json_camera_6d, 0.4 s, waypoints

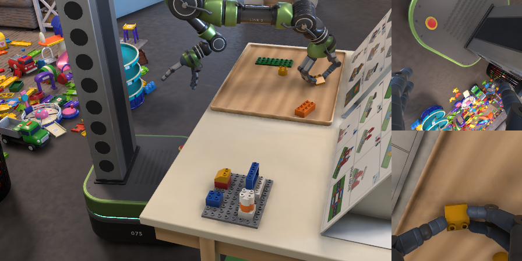R 395 -162 1479, 6 83 56, -96 21 -20, 25, tips 0 -20 128, 12 21 131, -12 22 131. L -72 -211 1980, -45 76 47, -83 -15 -54, 126, tips 0 75 145, 12 -74 147, -12 -74 147. Base. Camera 1478, -6 -83 -56
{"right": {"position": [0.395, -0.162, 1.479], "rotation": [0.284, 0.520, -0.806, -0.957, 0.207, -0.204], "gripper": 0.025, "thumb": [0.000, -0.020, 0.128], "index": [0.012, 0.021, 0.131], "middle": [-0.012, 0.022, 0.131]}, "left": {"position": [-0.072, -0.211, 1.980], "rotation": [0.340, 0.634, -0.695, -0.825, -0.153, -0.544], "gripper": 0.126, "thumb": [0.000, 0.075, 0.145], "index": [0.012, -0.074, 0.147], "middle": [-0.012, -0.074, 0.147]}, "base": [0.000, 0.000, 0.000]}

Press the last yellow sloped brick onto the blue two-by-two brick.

{"right": {"position": [0.355, -0.145, 1.417], "rotation": [0.678, 0.371, -0.635, -0.733, 0.410, -0.543], "gripper": 0.011, "thumb": [0.000, -0.009, 0.122], "index": [0.012, 0.010, 0.126], "middle": [-0.012, 0.011, 0.126]}, "left": {"position": [-0.072, -0.211, 1.979], "rotation": [0.337, 0.633, -0.697, -0.826, -0.156, -0.541], "gripper": 0.126, "thumb": [0.000, 0.075, 0.145], "index": [0.012, -0.074, 0.147], "middle": [-0.012, -0.074, 0.147]}, "base": [0.000, 0.000, 0.000]}
